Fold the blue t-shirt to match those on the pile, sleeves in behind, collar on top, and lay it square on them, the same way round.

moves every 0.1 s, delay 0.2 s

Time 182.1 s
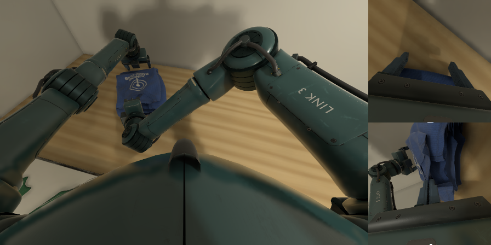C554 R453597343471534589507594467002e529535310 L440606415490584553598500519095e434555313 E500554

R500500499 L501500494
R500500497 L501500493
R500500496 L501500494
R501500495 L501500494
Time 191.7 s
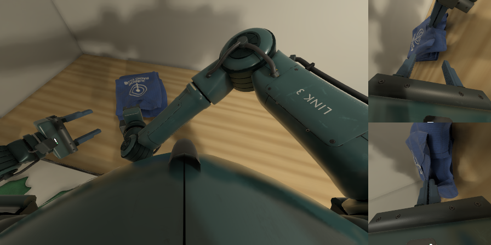C554 R454597335471534589507594467002e528535309 L424595320554533577510589455062e366540219 E500554

L500501500
hold
hold
hold
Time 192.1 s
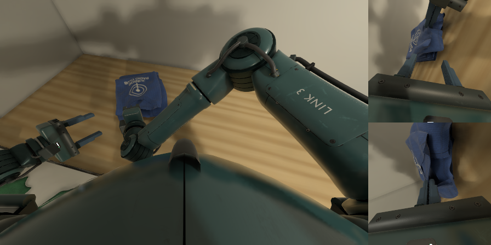C554 R454597335471534589507594467002e528535309 L425596319555533577508589456059e366541218 E500554

hold
R500500500500500500510
R500500500500500500508
R500500500500500500512
hold
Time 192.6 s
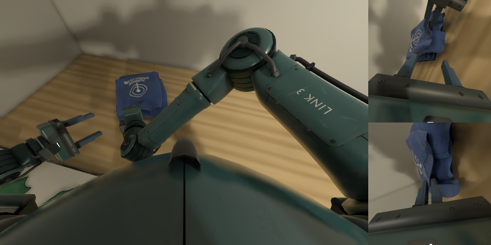C554 R454597335471534589507594467012e528535309 L425596319555533577508589456059e366541219 E500554

hold
hold
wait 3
R501500498
R501499495
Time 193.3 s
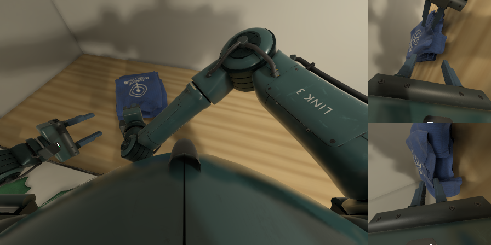C554 R454597335471534589507594467020e528535309 L425596319555533577508589456059e366541219 E500554

R501498491
R502497488
R503497486
R504497486500500500503
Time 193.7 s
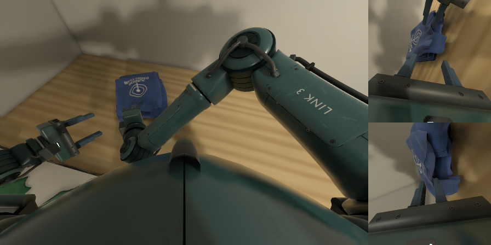C554 R455596332471534589507594467020e527535309 L425596319555533577508589456059e366541219 E500554

R505498487500500500503
R506498490500501500516 L500500500500500500506
R508499494499501500500 L501501501500499500500
R509501497498500500519 L503502502500499500509
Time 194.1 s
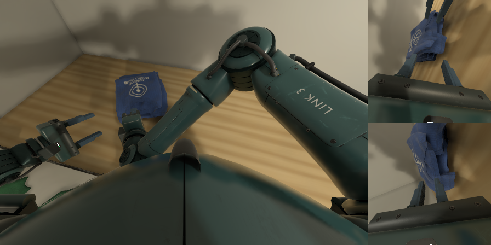C554 R457595327471534589506594467031e527535309 L425596319555533577508589456061e366541219 E500554

R511503500497500499500 L505503503500498501500
R513504501497500499519 L505504503499498501505
R513504502498500499500 L505503503e500506504
R513505502498500500519 L505503502500499500505e498500506
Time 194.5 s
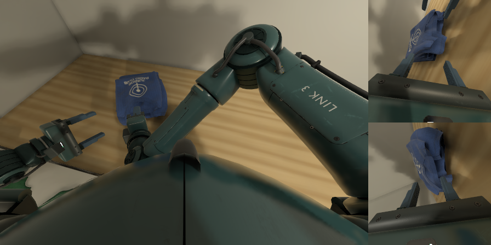C554 R461596326471537588507593463059e531534310 L426597320553534578509589456075e366545218 E500554

R513506504497500500500 L506504502500499501500e497497511
R512506504497500499511 L506504502500499501505e497496514
R511505505498500499500 L505504503500498501500e496493516
R510506505498500499506 L504504503500498501505e496493515
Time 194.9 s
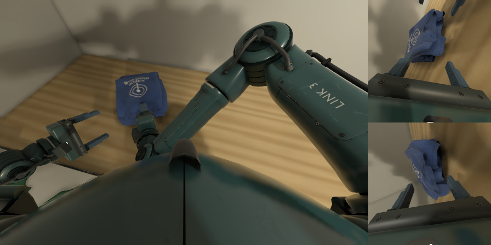C554 R466598327471541587508591460083e536534312 L429599321552534579509589456085e365544222 E500554

R510506506498500500500 L504504503500498501500e496492517
R509506507498500500506 L505505503500498501505
R508505509498500500500 L505504503500498501500
R508505510498500499500 L505504502500498501500
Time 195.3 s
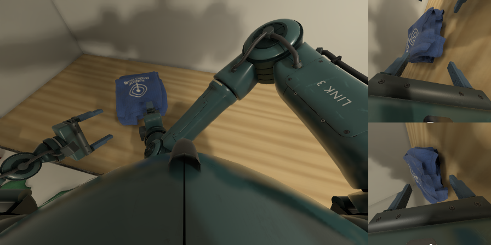C554 R470600330472543586508590457095e540533313 L431601322549535580509589456095e364541229 E500554

R506504508 L504503502
hold
hold
hold
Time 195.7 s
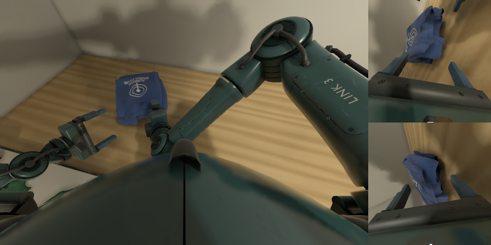C554 R473602333472545585509589456095e543533313 L432602323547535581509589456095e363540234 E500554

R499501502 L501501502
R499501505 L504503505
R499501507 L505504508
R499501507 L506503509
R498501508 L506502509
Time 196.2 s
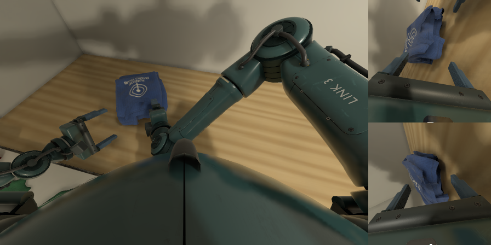C554 R473602334472545585509589456095e543533313 L433602324547535581509589456095e363540237 E500554

R498500508 L506501510
R498500510 L507500512e503500518
R498500511e500497500 L509500514e503502518
R498500513e500496500 L510501515499500500500e504504519
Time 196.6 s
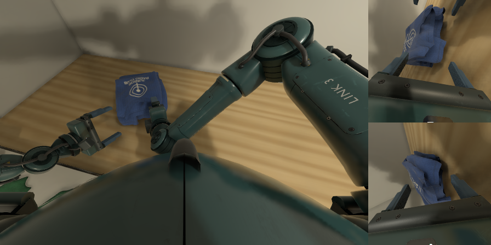C554 R472603337472545585509589456095e543533313 L436603328547535581509589456095e364538246 E500554

R498499513 L510500516e504504519
R498500511 L509500513e504505515
R499500507500500500488 L506500509500500500488
R499499503 L503499504
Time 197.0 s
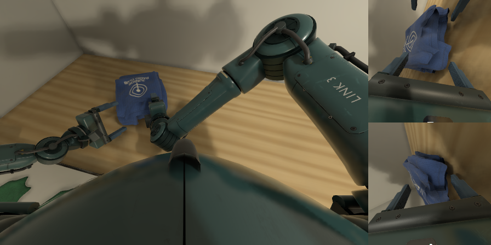C554 R471603342472545585509589456095e543532313 L440603334547536580509589455095e365539253 E500554

R500498501500500500477 L501497501500500500477
R500497500 L501496500
R500497500500500500484 L501495500500500500482
R500497500 L501495500
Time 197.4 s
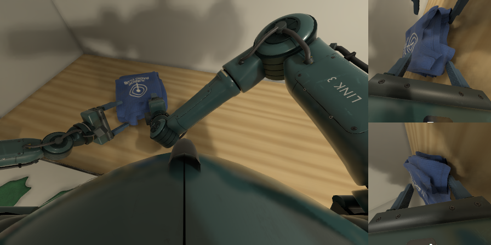C554 R471602344472545585509589456076e544532313 L441603336547536580509589455078e366540256 E500554

R500497500500500500487 L500496499500500500486
R500497500 L500497499
R500498500500500500488 L500497499501500500489
R500498500 L501497500
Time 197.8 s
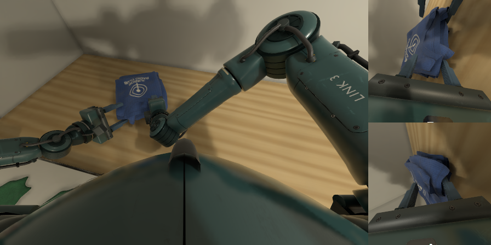C554 R471601344472545585509589456052e544531313 L442601336547536580509589455051e365540255 E500554

R500499500500500500489 L501497500500500500490
R500499500
R500499501500500500497 L500499499500500500497
R500499501500500500490
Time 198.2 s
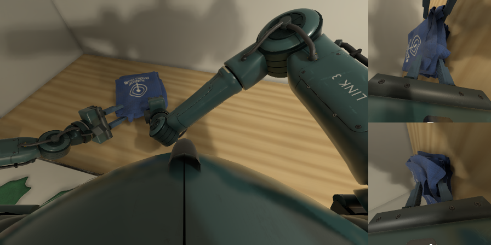C554 R471600344472545585509589456030e544530313 L442600336548535581509589456031e365540254 E500554

hold
R500500500500500500509
hold
hold
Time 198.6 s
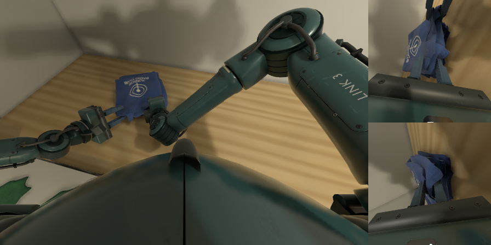C554 R471600344472545585509589456020e544530314 L442600336547535581509589456029e365540254 E500554

hold
hold
R500500500500500500470 L500500500500500500490
R499501500 L500500500500500500490
L500500500500500500490
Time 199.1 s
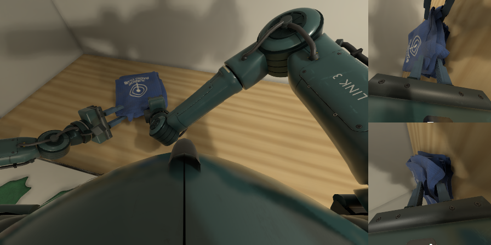C554 R471600344472545585509589456030e544530313 L442600336547535581509589456029e365540254 E500554

L500500500500500500490
L500500500500500500491
L500500500500500500494
L500500500500500500495
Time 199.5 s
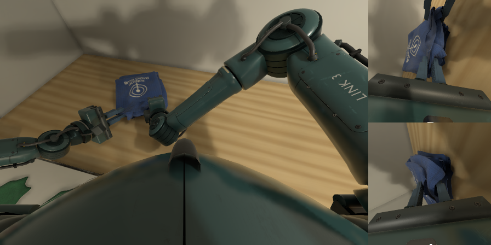C554 R471600344472545585509589456028e544530313 L442600336547535581509589456011e365540254 E500554

L500500500500500500495
L500500500500500500495
L500500500500500500495
hold
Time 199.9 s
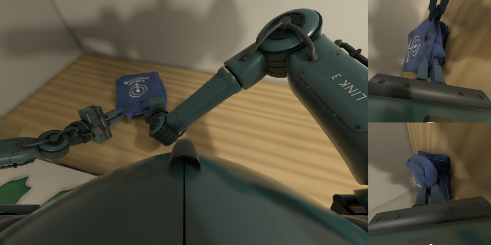C554 R471600344472545585509589456007e544530313 L442600336547535581509589456009e365540254 E500554

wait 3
R500492503 L500493503
R500484506501500501500 L499485506501500501500
R499480508502500501500 L498480508502500501500
R499480509 L498480508502500500500
R499480510502500500500 L497480510502500500500
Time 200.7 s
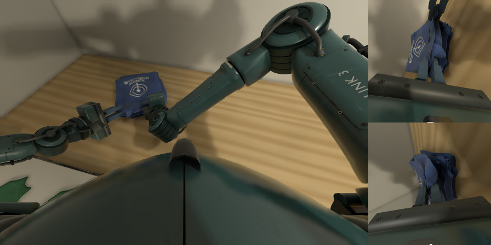C554 R470596346472544585508590457007e545528313 L442596337547535581508590456009e365539253 E500554

R498481511 L497481510502500500500
R498481511502500500500 L497482511502500501500
R498480512502500500500e503486498 L497481512502500501500
R498481513e503487498 L497481513
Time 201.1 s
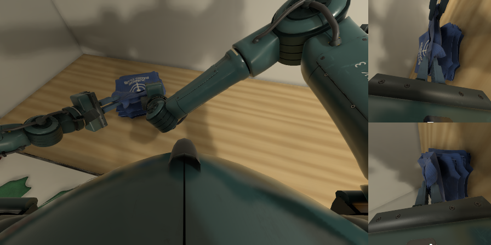C554 R470588350472542586508591459007e547524313 L440588341547533582508591459009e364538251 E500554

R497481514502500501500e502488498 L496482514502500500500
R497482515 L496483515
R497482515502500500500 L496483515502500501500
R497482516502500500500 L496482516502500501500
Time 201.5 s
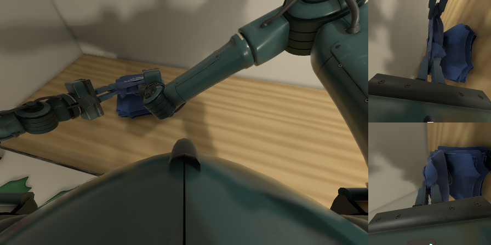C554 R469580355471539587507592461007e548519312 L439581347547531582508592461009e364536251 E500554

R497481516 L496483516502500500500
R497482517501500500500 L495483517502500500500
R497483517502500500500 L495483517
R496483518 L495484518502499501500
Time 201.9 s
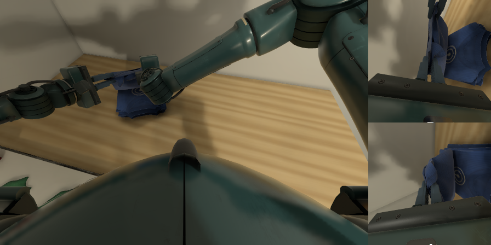C554 R468573362471538588507593463007e549515312 L438574353547530583507593463009e365534254 E500554

R496483519 L495484519
R495484519501500501500 L495485519
R495485518502500501500 L495485519501500500500
R496485518 L495486519502500500500
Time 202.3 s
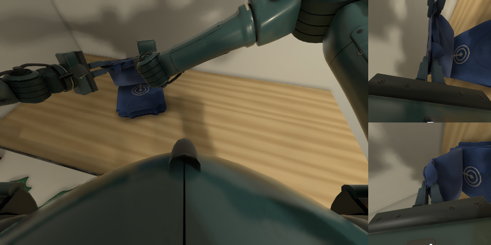C554 R466566370471536589507593464007e549513311 L436567361546528584507593465009e366531257 E500554

R496485518502499500500e495493497 L495486519
R496486517e495494497 L495487518e505485511
R496486516e495496498 L495487517
R496486516e495499499 L495487516501500501500
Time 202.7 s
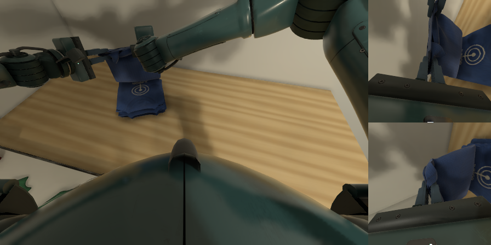C554 R464560378470534589506594467007e547511310 L434561369546527584507594466009e368527262 E500554

R496486516 L496488516
R496487515 L496488516
R497488514 L496490515
R497491514 L496491515
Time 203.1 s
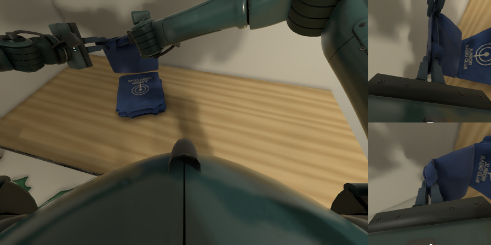C554 R462554384470534589506594467007e545510310 L432555376546527584506594467009e370521266 E500554

R496493514 L496493514
R497495513 L496495514
R497496512 L496497513
R497497511 L497497512
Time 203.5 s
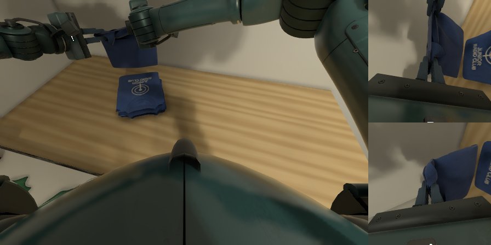C554 R461550391470534589506594467007e542511309 L430552383546527584506594467009e373518271 E500554

R497498511 L497498512
R497498511 L497498512
R497498511 L496498511
R497499510 L497498510
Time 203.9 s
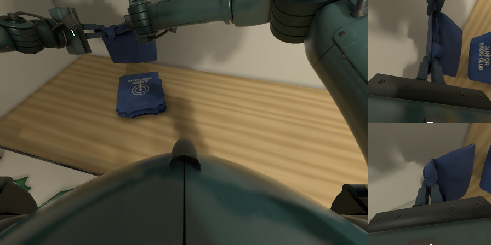C554 R459549396470534589506594467007e539513309 L429551388546527584506594467009e375518275 E500554

R498499509 L497499509
L498500506
hold
R500499500
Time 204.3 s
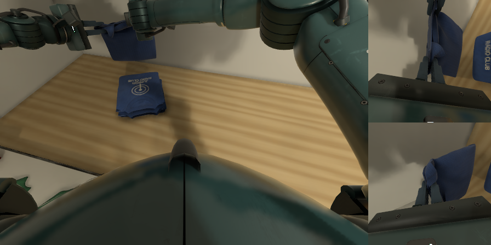C554 R459549399470534589506594467007e536515309 L428551392546527584506594467009e376518277 E500554

hold
hold
hold
hold
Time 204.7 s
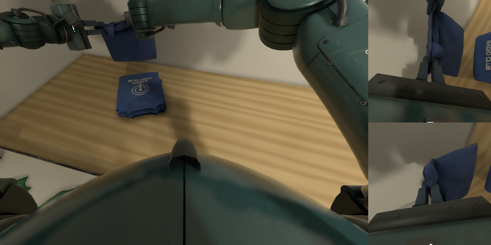C554 R459549399470534589506594467007e536515309 L428551392546527584506594467009e376518277 E500554

hold
R500500500
hold
hold
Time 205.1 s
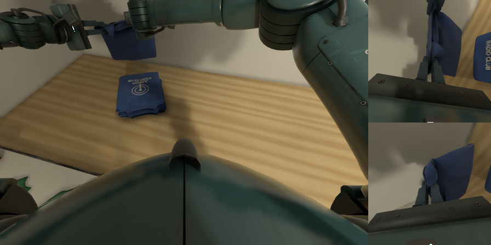C554 R458549399470534589506594467007e536515309 L428551392546527584506594467009e376518277 E500554

hold
hold
L500500500500500500500
hold
